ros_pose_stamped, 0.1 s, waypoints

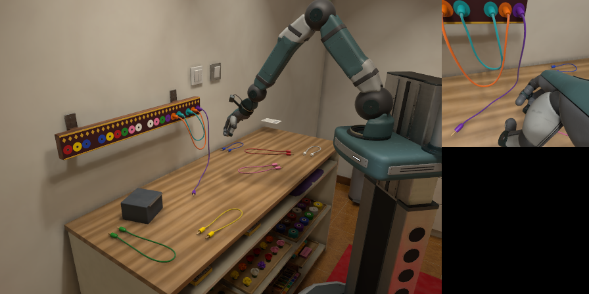R 500 -325 1032, 43 28 -86, 11 -96 -26, 16, tips 17 25 107, 17 69 107, 6 44 74. Base. Camera 710 968 1506, -13 -92 -37, -99 15 0
pose: {position: {x: 0.4998, y: -0.3252, z: 1.0323}, orientation: {x: -0.963, y: -0.025, z: -0.229, w: 0.141}}
gripper: {position: 0.0159}
thumb: {thumb_x: 0.0171, thumb_y: 0.0253, thumb_z: 0.1065}
index: {index_x: 0.0173, index_y: 0.0686, index_z: 0.1074}
middle: {middle_x: 0.0064, middle_y: 0.0438, middle_z: 0.0740}
base: {forward: 0.0000, left: 0.0000, turn_left: 0.000}

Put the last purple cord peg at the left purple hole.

pose: {position: {x: 0.5356, y: -0.2637, z: 0.9766}, orientation: {x: -0.950, y: -0.266, z: -0.140, w: 0.088}}
gripper: {position: 0.0161}
thumb: {thumb_x: 0.0171, thumb_y: 0.0252, thumb_z: 0.1065}
index: {index_x: 0.0174, index_y: 0.0691, index_z: 0.1075}
middle: {middle_x: 0.0064, middle_y: 0.0439, middle_z: 0.0741}
